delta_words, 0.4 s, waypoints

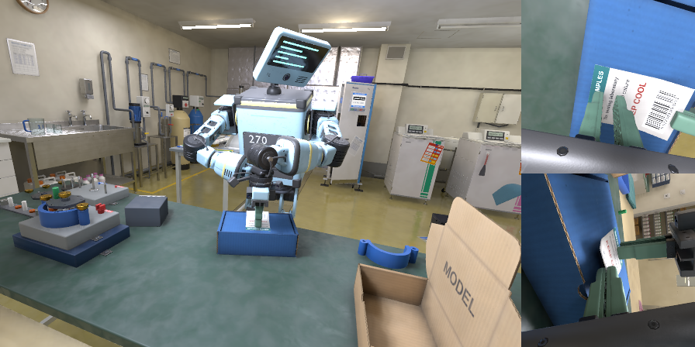R 13 357 801, 2 31 -95, 1 -95 -31, 0. L 14 354 709, 0 100 0, -2 0 100, 14. Base. Camera 449, 2 27 96, 100 -6 0

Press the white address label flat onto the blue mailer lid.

R up 1 tipaway 0 open 10 L down 10 near 1 tipaway 0 B500500500
